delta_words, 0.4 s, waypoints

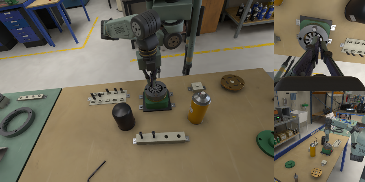R -4 434 426, -1 100 0, -99 -1 -13, 3. Base. Camera 600, -11 75 65, 99 15 0

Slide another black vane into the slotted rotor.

R right 24 down 20 near 6 ccw 9 close 3 B500500500
